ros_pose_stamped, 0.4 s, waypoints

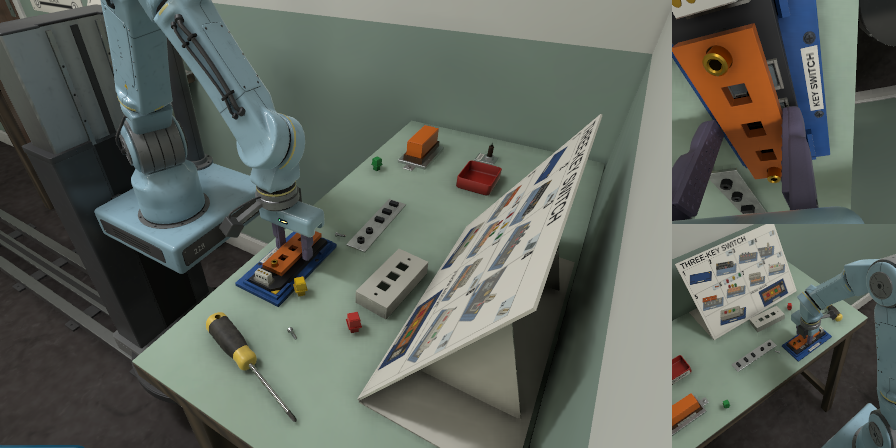R 463 -70 39, 0 0 -100, -100 0 0, 46. Camera 856 -500 513, -44 67 -61, 84 54 -2
pose: {position: {x: 0.4628, y: -0.0700, z: 0.0386}, orientation: {x: -0.707, y: 0.707, z: -0.001, w: 0.001}}
gripper: {position: 0.0455}

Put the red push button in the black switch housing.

pose: {position: {x: 0.4616, y: -0.0698, z: 0.0464}, orientation: {x: -0.707, y: 0.707, z: -0.001, w: 0.000}}
